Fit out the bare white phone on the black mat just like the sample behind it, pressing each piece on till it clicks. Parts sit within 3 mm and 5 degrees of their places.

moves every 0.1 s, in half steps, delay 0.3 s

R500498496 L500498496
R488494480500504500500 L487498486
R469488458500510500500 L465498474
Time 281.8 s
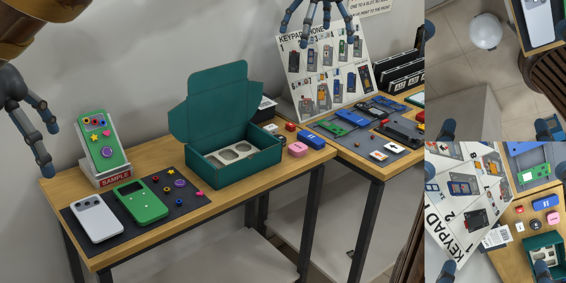C531 R579603579500600500450500413195t500390679i609500679m500609679r391500679e520531493 L402607412500600500550500587196t500610679i610500679m500390679r390500679e428544311

R446482431500516500500 L437500456
R428478409500522500500 L416500440e483478472
R419478400500524500500 L413498435e481474472
R417480398498524500500 L414498440e482476478
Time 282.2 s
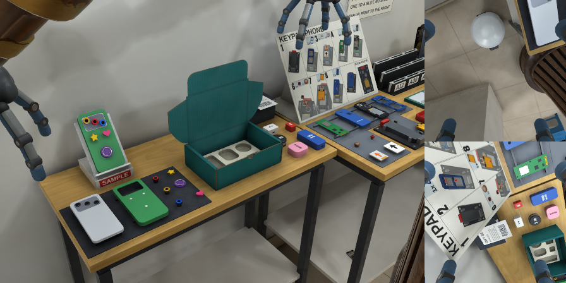C531 R575602573500600500445500416195t500390679i609500679m500609679r391500679e515532490 L397607409500600499550501587196t500610679i610500679m500390679r390500679e427544309

R419484398496524500500 L431498452e485480486
R421486400496524502500 L448496464e489484493
R421488402498524502500 L470498478e492490497
R419490402498524500500 L491498491
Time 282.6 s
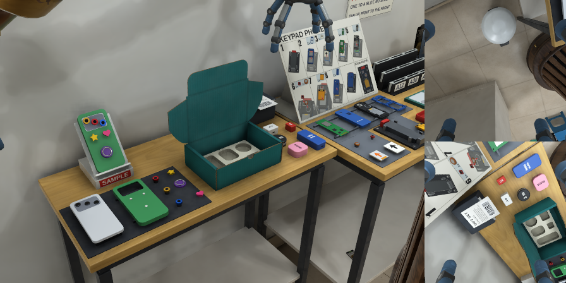C531 R557598551500600501431501427195t500390679i609500679m500609679r391500679e498533470 L378607395501600500550500587196t500610679i610500679m500390679r390500679e424540302

R417490400496524500500e445476387
R417492400496526502500e451470384
R419494398498526502500e456464380
R417496398498524502500e462458377
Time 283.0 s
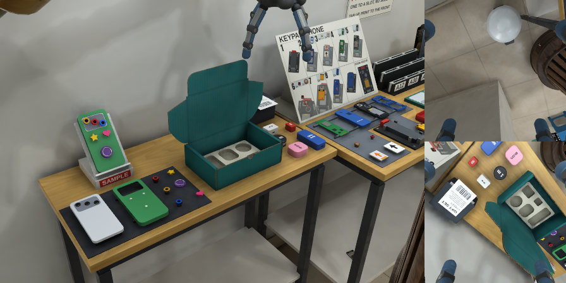C531 R542596532500600502420501440195t500390679i609500679m500609679r391500679e483531446 L372607392500600500550500587196t500610679i610500679m500390679r390500679e423538300

R417496400496524502500e470454376
R419498402496524500500e480452377
R419500402498524500500e488446376
R419500402498524500500e496444377
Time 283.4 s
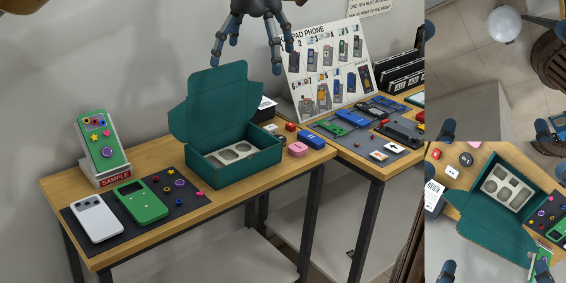C531 R522594507500600501409500458195t500390679i609500679m500609679r391500679e474524418 L372607392500600500550500587196t500610679i610500679m500390679r390500679e423537300

R419502400498524502500e504440384
R421504402498524502500e511440389
R421504402498522500500e520440396
R421506402498522500500e525442402
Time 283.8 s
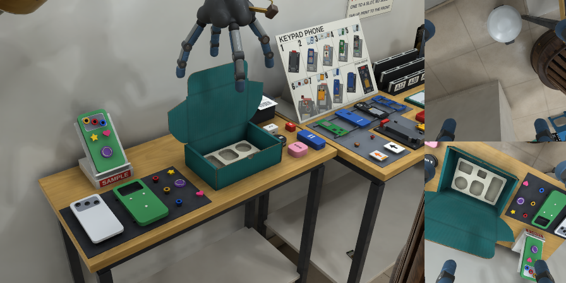C531 R504594484500600501403501477195t500390679i609500679m500609679r391500679e472512389 L372607391500600500550500587196t500610679i610500679m500390679r390500679e423537300

R421506404500524502500e531446411
R423508404500524502500e534450419
R424508407498524500500e532452429
R428508409498522500500
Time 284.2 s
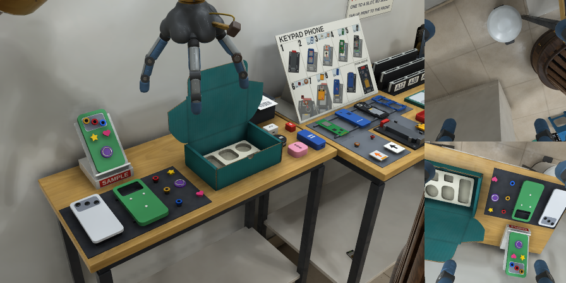C531 R486596462500600501400500495195t500390679i609500679m500609679r391500679e477499364 L372607391500600500550500587196t500610679i610500679m500390679r390500679e423537300

R438508424500518502500
R454506442500514502500
R474504467498508502500
hold
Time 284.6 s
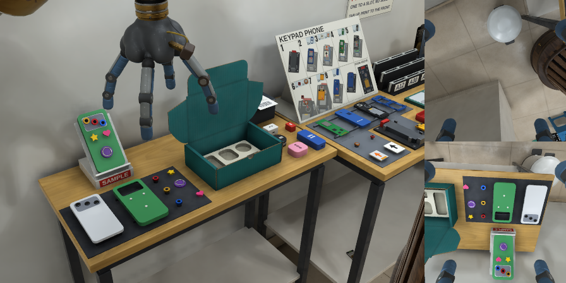C531 R469598441500600501401500513195t500390679i609500679m500609679r391500679e486488347 L372607391500600500550500587196t500610679i610500679m500390679r390500679e423537300

R502500500
R504500502500500500500
hold
hold
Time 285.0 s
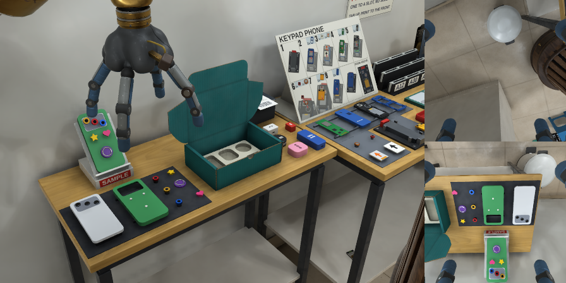C531 R464599434500600500402500518195t500390679i609500679m500609679r391500679e488484343 L372607391500600500550500587196t500610679i610500679m500390679r390500679e423537300

hold
R504498500
R506498501 L506496501
hold
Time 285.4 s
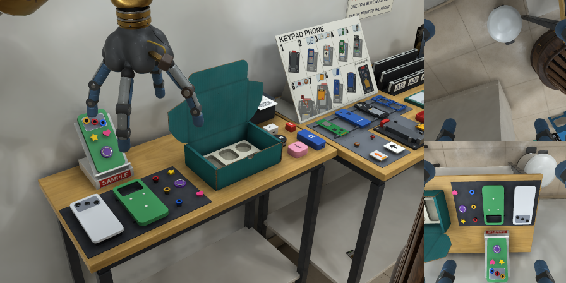C531 R464599434500600500402500518195t500390679i609500679m500609679r391500679e488484343 L372607392500600500550500587196t500610679i610500679m500390679r390500679e423537300

R506498501
hold
hold
R499518508t500503500i497500500m500497500r503500500
R496538514t500509500i491500500m500491500r509500500e490536521
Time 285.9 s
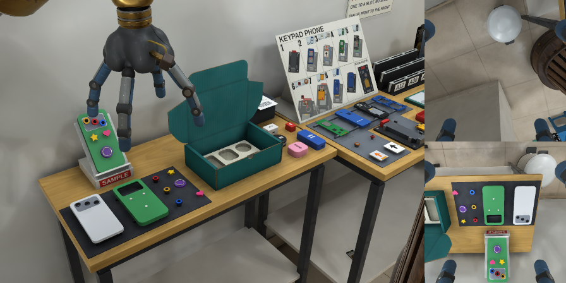C531 R464598434500600500402500518195t500390679i609500679m500609679r391500679e489484343 L373607391500600500550500587196t500610679i610500679m500390679r390500679e423537300

R494554519t500512500i488500500m500488500r512500500e489550527
R489564523t500510500i489500500m500489500r511500500
R489570527t500507500i489500500m500489500r511500500
R489568529500498502500t500505500i489500500m500489500r511500500
